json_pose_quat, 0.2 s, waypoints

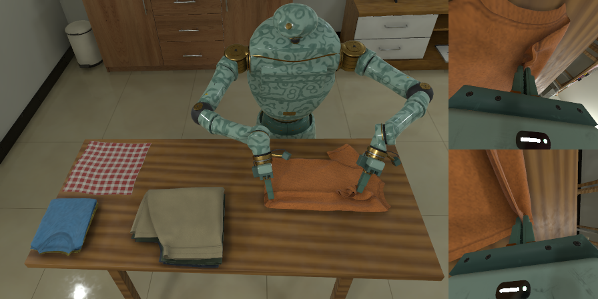R 728 -106 787, 58 20 -79, 81 0 59, 2. L 697 208 789, 51 -36 -78, 84 -1 55, 3. Base. Camera 1537 -152 1827, -70 -9 -70, -6 100 -7
{"right": {"position": [0.728, -0.106, 0.787], "rotation": [0.148, 0.648, 0.690, 0.287], "gripper": 0.002}, "left": {"position": [0.697, 0.208, 0.789], "rotation": [0.319, 0.706, 0.627, 0.075], "gripper": 0.003}, "base": [0.000, 0.000, 0.000]}

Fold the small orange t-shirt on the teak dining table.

{"right": {"position": [0.726, -0.105, 0.784], "rotation": [0.148, 0.649, 0.689, 0.286], "gripper": 0.000}, "left": {"position": [0.693, 0.208, 0.786], "rotation": [0.318, 0.706, 0.628, 0.075], "gripper": 0.001}}
